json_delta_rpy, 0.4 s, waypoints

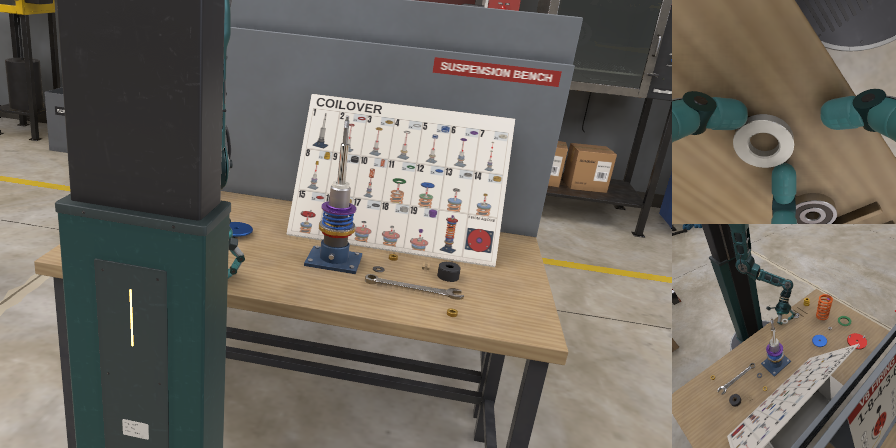R 282 52 3, 0 0 -100, -39 92 0, 54, tips 0 -35 141, 31 18 141, -30 18 141. Base. Camera -967 -430 692, 92 15 -37, 19 -98 9

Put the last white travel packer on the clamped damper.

{"arm": {"position": {"x": -1.0, "y": -0.7, "z": -7.1}, "rotation": {"roll": 0.1, "pitch": 0.2, "yaw": 0.0}, "grip": 0.31, "thumb": {"thumb_x": 0.0, "thumb_y": 4.1, "thumb_z": -2.4}, "index": {"index_x": -4.4, "index_y": -2.4, "index_z": -2.3}, "middle": {"middle_x": 4.1, "middle_y": -2.4, "middle_z": -2.2}}}
